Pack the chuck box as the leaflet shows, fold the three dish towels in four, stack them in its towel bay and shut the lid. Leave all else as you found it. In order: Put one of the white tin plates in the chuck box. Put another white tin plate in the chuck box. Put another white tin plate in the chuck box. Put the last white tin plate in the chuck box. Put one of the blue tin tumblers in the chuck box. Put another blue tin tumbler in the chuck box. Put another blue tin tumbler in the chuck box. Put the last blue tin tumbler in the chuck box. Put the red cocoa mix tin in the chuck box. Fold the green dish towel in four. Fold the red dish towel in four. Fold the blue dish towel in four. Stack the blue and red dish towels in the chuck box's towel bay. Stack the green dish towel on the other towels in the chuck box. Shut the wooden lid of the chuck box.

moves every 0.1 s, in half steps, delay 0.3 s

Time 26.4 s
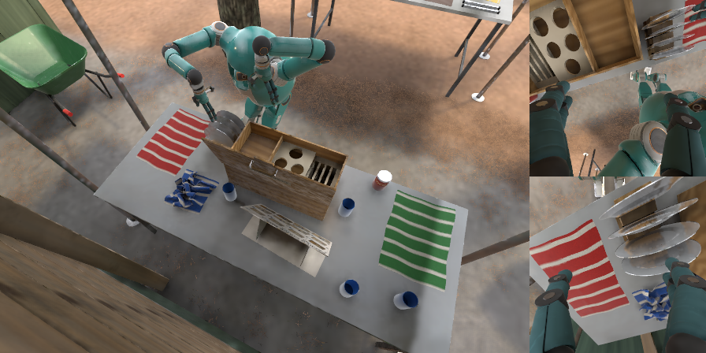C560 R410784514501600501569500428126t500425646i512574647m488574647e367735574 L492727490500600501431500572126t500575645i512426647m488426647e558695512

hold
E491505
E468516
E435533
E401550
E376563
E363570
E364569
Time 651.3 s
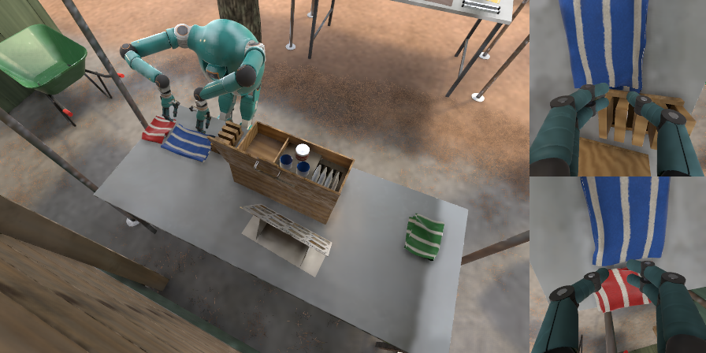C560 R352812531495599484458483411024t500479646i512520647m488520647e301746592 L403812506491598484542518589024t500521646i512480647m488480647e472718504

R500498500
hold
hold
hold
L501502502
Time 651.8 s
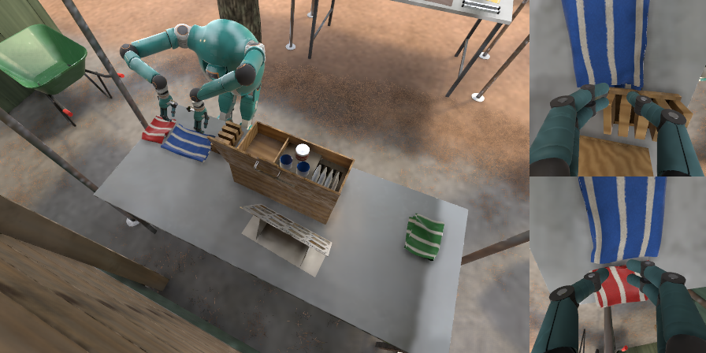C560 R351809529495599488458486410024t500479646i512520647m488520647e302745589 L402809504493599488542514590024t500521646i512480647m488480647e471717505

hold
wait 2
R508502498501486502500t500491500i500508500m500508500 L490500492503486501500t500508500i500492500m500492500
R517502499503472503500i500509500m500509500 L479502483503472501500t500509500i500491500m500491500
R519502498503466503500e509494485 L475502479504466500500
R519502498503466503500 L475502479505464502500
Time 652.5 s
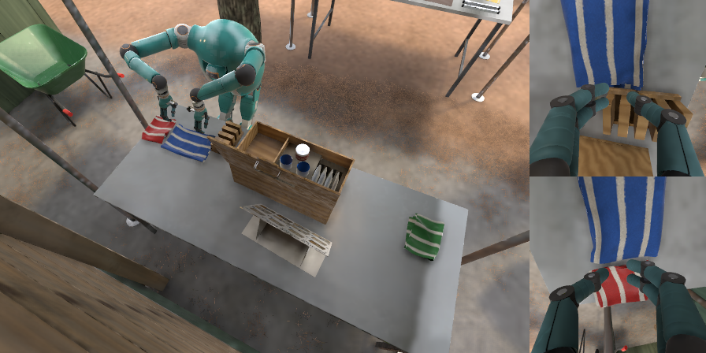C560 R351809528495599488458486410024t500479646i512520647m488520647e302745589 L402809505494599488542514590024t500521646i512480647m488480647e471717505

R520502500502466504500m500501500 L475502479503464503500
R519500498502464505500 L475502479503466501500
R519502498504464505500 L476502480504466500500
R519504498503466503500 L476504480505466502500
R519506498503466503500 L476504480503466503500e477506504
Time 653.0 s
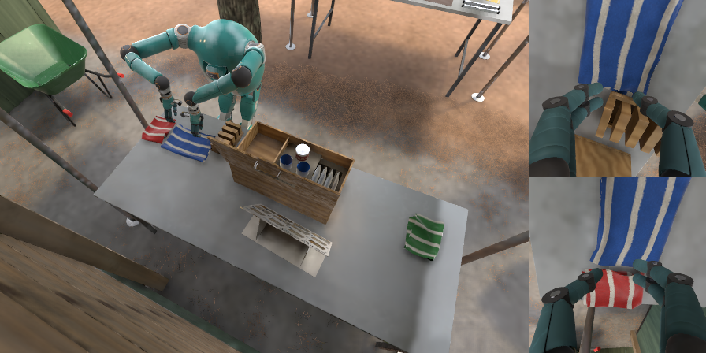C560 R356810528495599488487488402042t500470646i512529647m488529647e304745586 L396810499495599490513511599042t500530646i512471647m488471647e466719504

R521506497503466503500 L476506482503466501500e474506505
R522508494503466503500 L475508483503464501500e471512504
R521512493503466503500 L474512486503466501500e473516504
R520514491503466503500 L474514486503466501500e469516505
R522514490502466504500 L472514486503466501500
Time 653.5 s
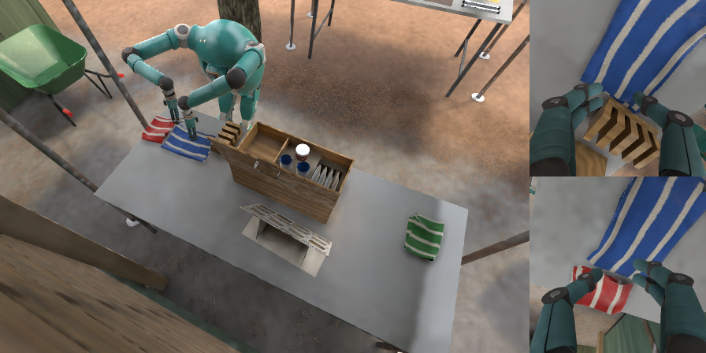C560 R361811528496599490520491402042t500470646i512529647m488529647e307745582 L389810494497600492481507598042t500530646i512471647m488471647e459722505

R524518489501466502500 L472518491504466500500
R524522489503466501500 L473522493504466500500
R523524487503466503500 L473522493503464501500
R524526485503466503500 L471522494503466501500
R524528485503466501500 L471526494503466501500
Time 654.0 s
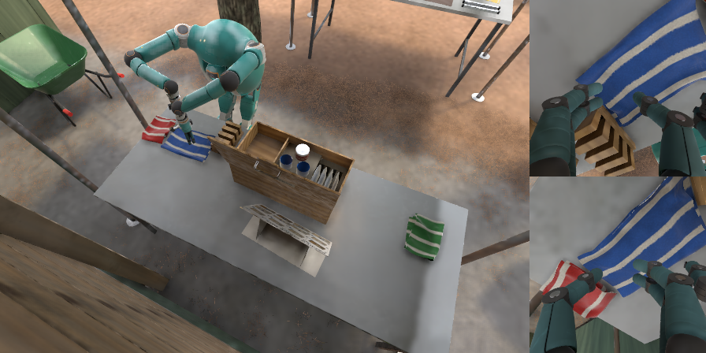C560 R367815525496600491550494414042t500470646i512529647m488529647e311747576 L382814491499600495451504587042t500530646i512471647m488471647e450727507

R524526485503466501500 L471526494502466499500
R525526487503466503500 L471526494504464498500
R524526485503466503500 L472526495504466500500
R526528484503466501500 L472526495503466501500
R524524485503468501500 L472524495502468499500
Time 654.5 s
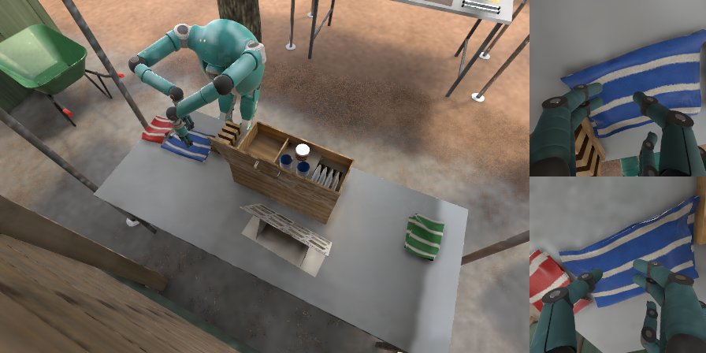C560 R373822521497600493575498434042t500470646i512529647m488529647e316752571 L374821489500600497425501566042t500530646i512471647m488471647e441735509

R514516492503480501500 L483514497500480500500
hold
hold
L500500500500500500500
hold
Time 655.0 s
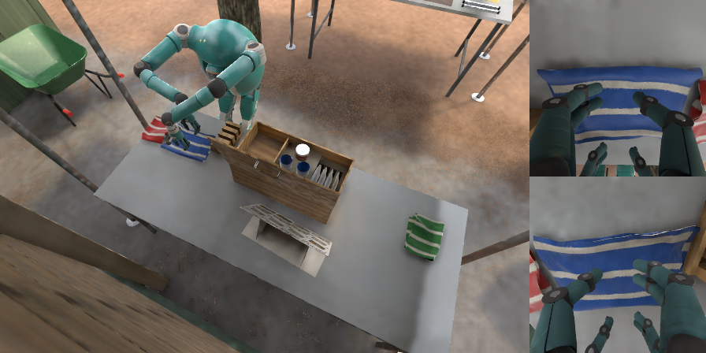C560 R379828518498600496590500457042t500470646i512529647m488529647e323756565 L367827488500600500410500543042t500530646i512471647m488471647e433744514

hold
R500516500e502502499 L502518499
R500534500e504512498 L504536498
R502544499 L503544497
R500542500 L503542497
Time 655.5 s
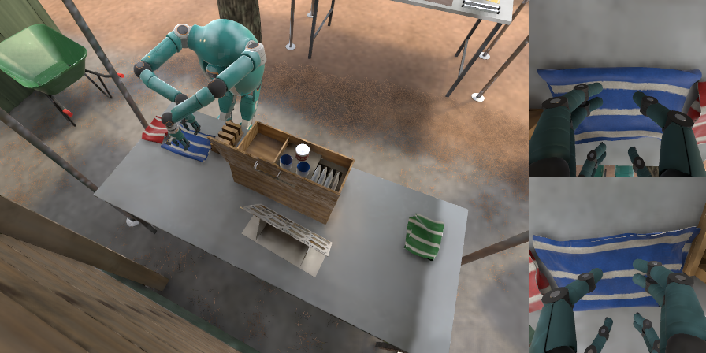C560 R379828518498600496590500457042t500470646i512529647m488529647e323756565 L367827488500600500409500542042t500530646i512471647m488471647e433744514

R500536500497498499500 L503536497500500500500
R500528500 L504530498
R501520502500500500500 L500520500
R500514500 L500514500
R500512500 L500512500
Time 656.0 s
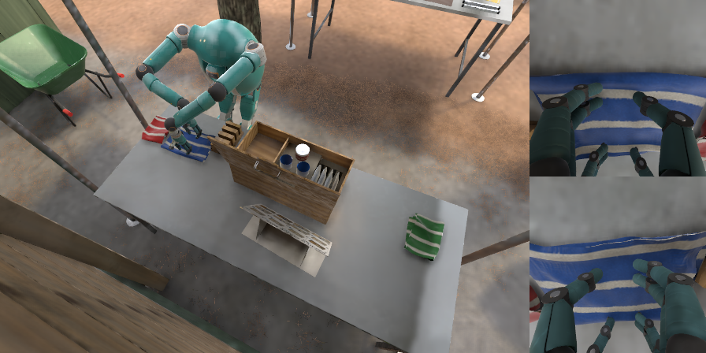C560 R379838518498600495591500458042t500470646i512529647m488529647e324760565 L368837487500600500409500542042t500530646i512471647m488471647e432751514

R500512500 L500512500
hold
hold
L500508500
L500506500
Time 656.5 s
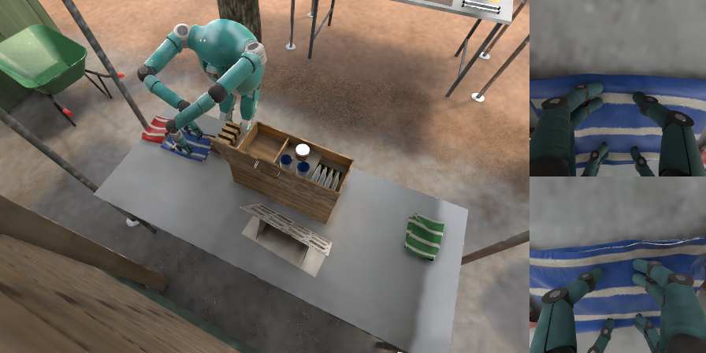C560 R380842518498600495591500458042t500470646i512529646m488529647e324763565 L368840487500600500409500542042t500530646i512471646m488471646e431754515

Ri500501501
Li500499501
Lt500499500m500499501
hold
Rt500504500i500497501m500496500 Lt500496500i500503501m500503501
Rt500505500i500496501m500495500 Lt500495500i500505500m500505500
Rt500505500m500495500 Lt500495500
Rt500505500i500495500m500495500 Lt500495500i500505500m500505500
Rt500505500i500495500m500495500 Lt500495500i500505500m500505500
Rt500505500i500495500m500495500 Lt500495500
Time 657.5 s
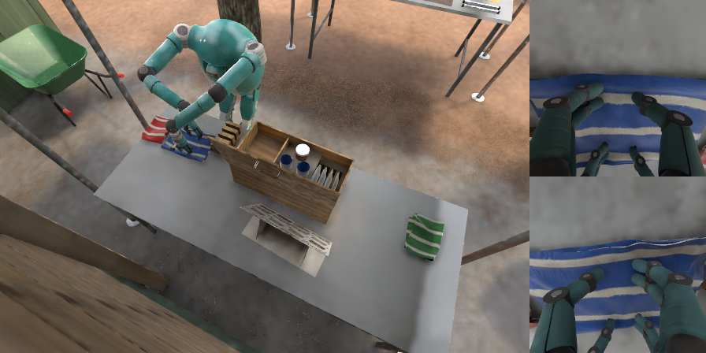C560 R380842518498600495591499458037t500473646i512527647m488526647e324763566 L368840487500600500409501542037t500528646i512473647m488473647e431754515

Rt500505500i500495500m500495500 Lt500495500i500504500m500504500
Rt500505500i500495500m500495500 Lt500495500i500504500m500504500
Rt500505500i500496500m500495500 Lt500495500i500504500m500504500
Rt500505500i500496500m500495500 Lt500495500i500504501m500504501
Rt500505500i500496501m500495500 Lt500495500i500504501m500504501
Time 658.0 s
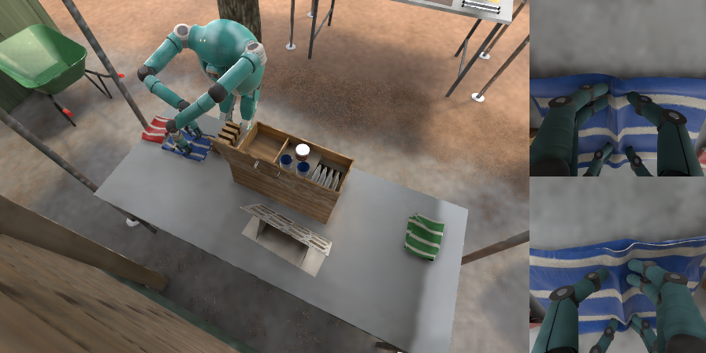C560 R380842518498600495591499458024t500479646i512522646m488520647e324763566 L368840487500600500409500542025t500521646i512479646m488479646e431754515

Rt500505500i500496501m500495500 Lt500495500i500504500m500504500
Rt500505500i500496501m500494500 Lt500494500i500505500m500505500
Rt500506500i500495500m500494500 Lt500494500i500506500m500506500
Rt500506500i500495500m500494500 Lt500499499
Rt500506500i500495500m500494500 Li500506500m500506500
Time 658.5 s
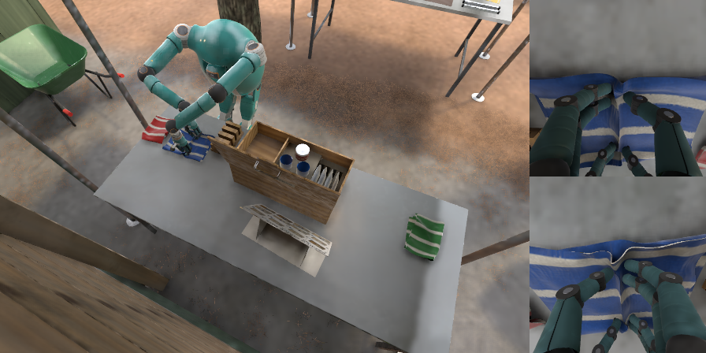C560 R380842518498600495591499458012t500486646i512517647m488513647e324763565 L368840487500600500409500542015t500516646i512484647m488484647e431754515

Rt500506499i500495500m500493499 Li500506499m500506499
Rt500507499i500495500m500493499 Li500506500m500506500
Rt500503499i500494500m500492499 Li500505500m500506500
Rm500497499 Lt500499500i500505500
Rt500508497i500495498m500493497 Lt500499500i500506500m500506500
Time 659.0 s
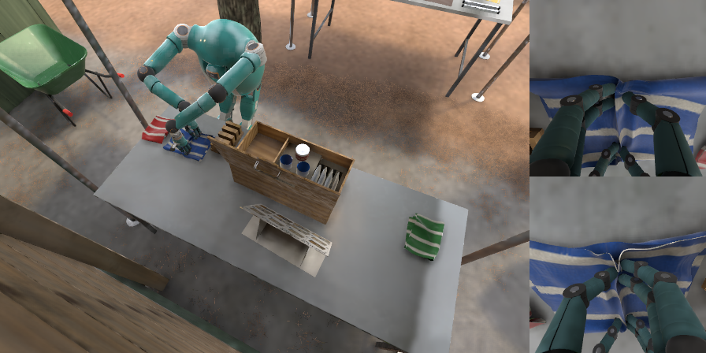C560 R380842518498600495591499458001t500492647i512512647m488508648e324763565 L368840487500600500409500542008t500515646i512490647m488489647e431754515

Rt500515493i500491496m500489494 Li500506500m500507500
Rt500520490i500487494m500484492 Li500502499m500502499
Rt500520490i500486494 Lt500490497i500506497m500506497
Lt500483494i500510495m500510495
Rt500519490 Lt500480491i500513494m500514493
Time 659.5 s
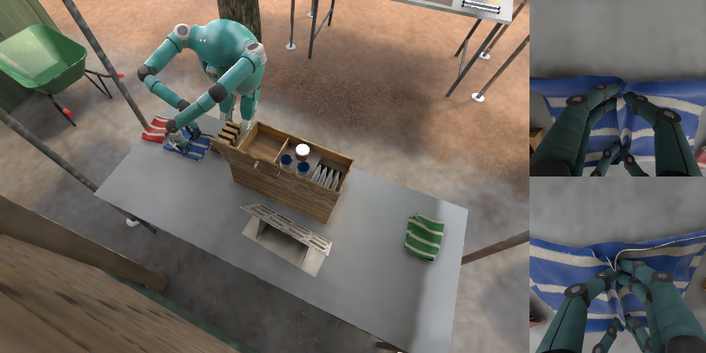C560 R380842518498600495591499458000t500493647i512510647m488507648e324763565 L368840487500600500409500542005t500517646i512495647m488495648e431754515

Lt500482492
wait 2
R499496503 L498498501
R499488503 L498490501
R501480502 L500482500
R501478502i500487494 L502478499
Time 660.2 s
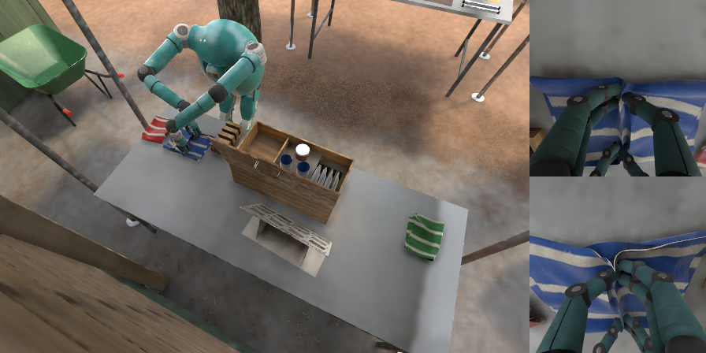C560 R380842518498600495591499458000t500494646i512509647m488506648e324763565 L368840487500600500409500542000t500514646i512497646m488496647e431754515

R500476500 L502478499
R500478500 L500478500
R500478500 L499478498
R501480502 L499480498
R501488502
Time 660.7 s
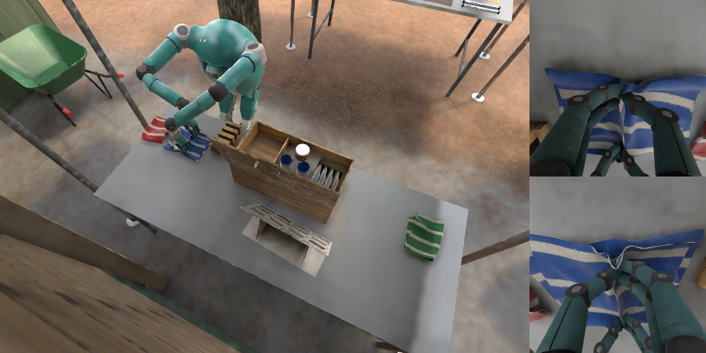C560 R379837518498600495591500458000t500494646i512509647m488506648e323760565 L368835487500600500409500542000t500513646i512497646m488497647e432750514

L500496500
hold
hold
hold
R500484500 L497484499
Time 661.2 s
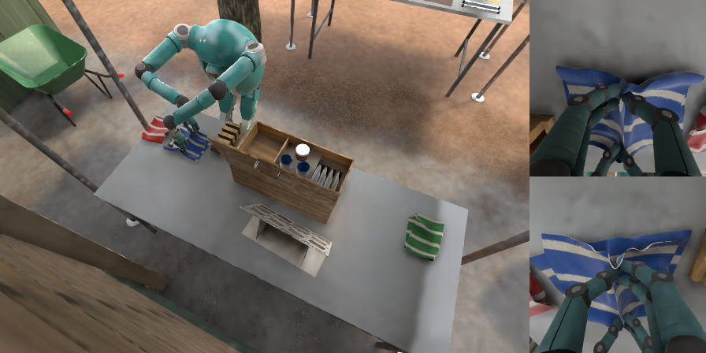C560 R379833518498600495591500458000t500494646i512509647m488506648e323758566 L368831487500600500409500542000t500513646i512497646m488497647e433747513

R501466502499500503500 L496466500501500502500e500472500
R501456502e498466496 L496456500
R501458502499500503500 L496458502501500502500
R499458503500500504500 L496456502503500503500
R497458503500500504500 L494456501503500503500
R495460504500500504500 L491460504502500505500
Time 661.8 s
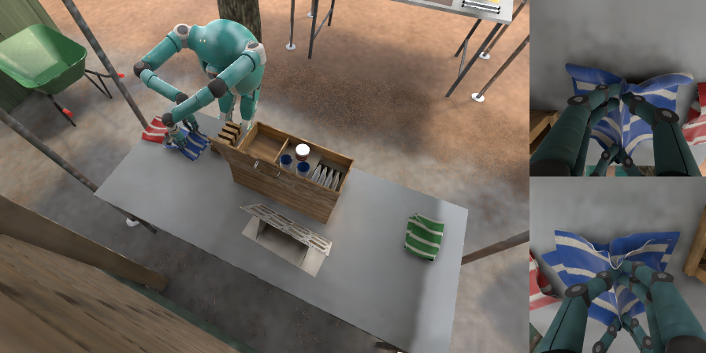C560 R379827518497600494591501458000t500494646i512509647m488506648e323754565 L367825487499600500409499542000t500513646i512498646m488497647e433742513

R493460508501500506500 L487458506502500505500
R489460509502502508500 L487458506502500505500
R484462509502502508500 L485462505503500507500
R483464512503500507500 L481462507504498509500
R483464512504500509500 L480462509504498509500
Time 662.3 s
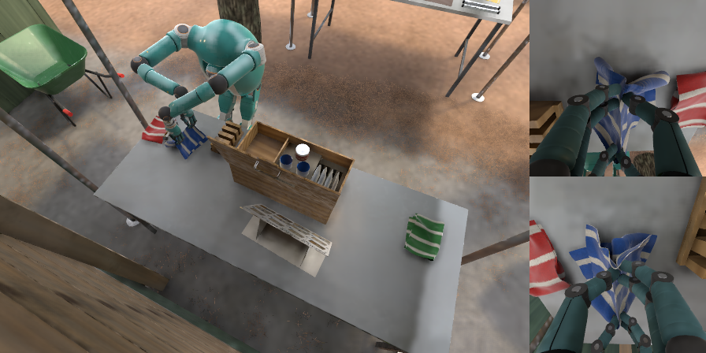C560 R378815519492599494591505458000t500494646i512509647m488506648e322747565 L365814488495600502410495543000t500513646i512498646m488497647e435736513

R483464512502500510500 L482462508503500507500
R484468514502500510500 L483464506503500507500
R491480509 L488478503
R497494503m500484492
hold
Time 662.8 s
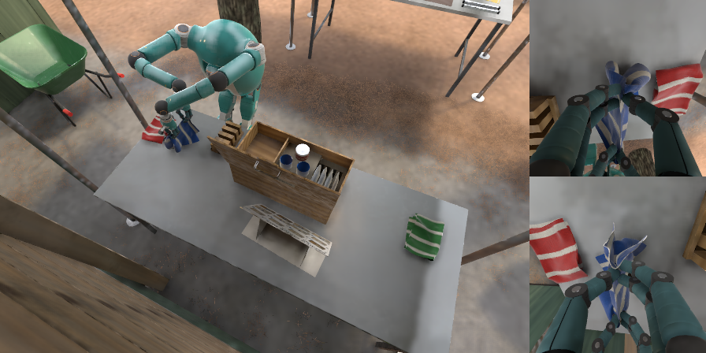C560 R373805521484599495590513458000t500494646i512509647m488506648e321740566 L360804491488599505410487542000t500514646i512498646m488497646e436732513

hold
hold
hold
hold
hold
